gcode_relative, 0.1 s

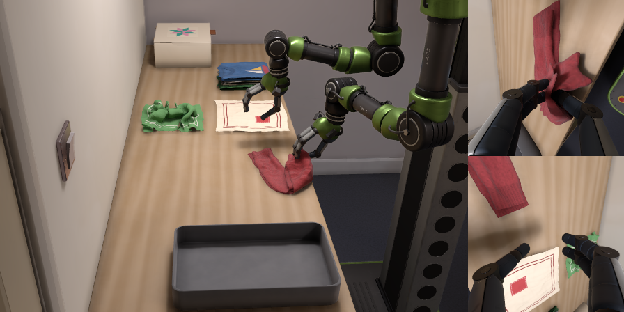R 419 -234 128, 52 0 -85, 85 1 52, 50, tips 0 -34 145, 12 33 146, -12 33 146. L 302 -54 68, 72 9 -69, -68 -9 -72, 1, tips 0 15 146, 12 -2 148, -12 -3 147. Base. Camera 612 1371 914, -7 -86 -51, -100 7 1

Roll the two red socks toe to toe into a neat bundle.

T1 G91 G1 X0.0 Y0.0 Z0.0 A0.0 B0.0 C0.0 S50.9
T2 G91 G1 X16.0 Y-5.9 Z-1.7 A-0.4 B0.9 C3.8 S0.3
T2 M100 (thumb) 0.0 -8.9 -5.5
T2 M100 (index) 0.0 7.1 -4.0
T2 M100 (middle) 0.0 7.4 -3.9
